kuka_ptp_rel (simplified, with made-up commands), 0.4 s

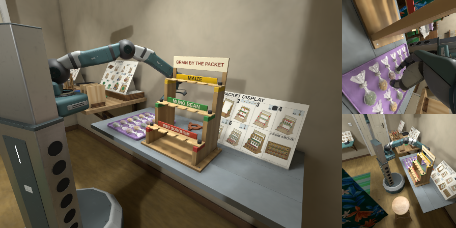R joints 44 65 57 94 133, 456 -364 107, 21 41 -89, -98 13 -18, 19, tips 15 23 124, 16 71 125, 6 44 74. Torso joints 599. Base. Camera -506 -752 446, 90 30 -33, 33 -94 4

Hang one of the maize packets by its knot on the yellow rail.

PTP_REL {A1 -0.38, A2 6.66, A3 -8.21, A4 3.84, A5 13.61}
